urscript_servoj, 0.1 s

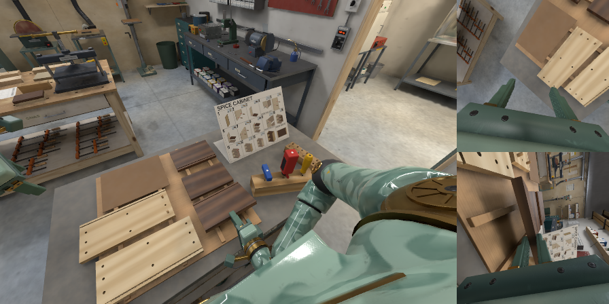R joints 44 37 -127 111 -1 -125 77, 319 -192 959, 95 -3 -30, 30 4 95, 15. L joints 82 47 -75 97 99 -101 14, 549 251 1210, 38 0 -93, -85 -41 -34, 70. Torso joints 512. Base. Head -30 45. Camera 93 -41 1553, 61 -35 -71, -50 -87 0
servoj([0.7730, 0.6372, -2.2243, 1.9381, -0.0184, -2.1799, 1.3371]) # right
rq_move(219) # right
servoj([1.4298, 0.8121, -1.3101, 1.6948, 1.7297, -1.7674, 0.2518]) # left
rq_move(93) # left
set_torso([0.512])
set_base([0.000, 0.000, 0.0000])
set_head([-0.5247, 0.7857])

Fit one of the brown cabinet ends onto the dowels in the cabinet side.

servoj([0.8134, 0.5821, -2.1827, 1.9738, 0.0772, -2.2761, 1.1273]) # right
rq_move(255) # right
servoj([1.4292, 0.8126, -1.3095, 1.6932, 1.7296, -1.7663, 0.2495]) # left
set_base([0.000, 0.000, -0.0004])
set_head([-0.5219, 0.7853])
